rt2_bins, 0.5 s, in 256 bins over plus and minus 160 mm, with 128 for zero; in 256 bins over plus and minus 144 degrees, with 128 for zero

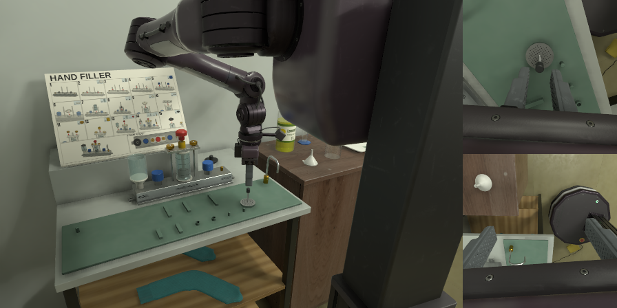R 420 -333 362, -1 0 -100, -96 -26 1, 110. L 378 71 97, 0 0 -100, -93 36 0, 26. Camera -404 382 531, 88 -28 -39, -31 -95 1

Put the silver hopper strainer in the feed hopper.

0 128 128 128 128 128 128 0 129 128 118 128 128 128 195
